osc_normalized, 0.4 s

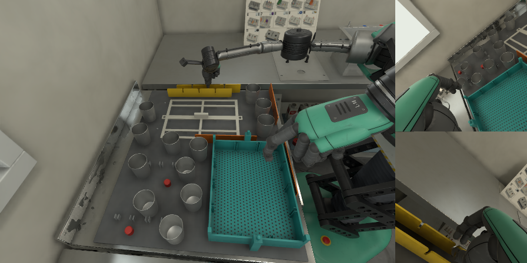R 683 -341 60, 0 -5 -100, 2 -100 5, 12, tips 15 33 124, 24 60 126, 6 60 125, -10 40 66, -22 39 59. L 476 232 312, 0 0 -100, -100 0 0, 96, tips 15 12 123, 23 -106 124, 6 -106 125, -10 -40 66, -21 -39 60. Base. Camera 627 462 624, 11 -66 -74, -99 -8 -7

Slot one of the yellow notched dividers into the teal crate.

[0.003, -0.001, -0.019, 0.000, 0.000, 0.000, 0.79, 0.000, 0.016, 0.000, -0.001, -0.017, -0.002, 0.000, -0.020, -0.002, 0.000, 0.000, 0.000, 0.000, 0.000, 0.000, 0.000, 0.000, 0.000, 0.000, 0.000, 0.000, -1.00, 0.000, 0.000, 0.000, 0.000, 0.000, 0.000, 0.000, 0.000, 0.000, 0.000, 0.000, 0.000, 0.000, 0.000, 0.000, 0.000, 0.000, 0.000]
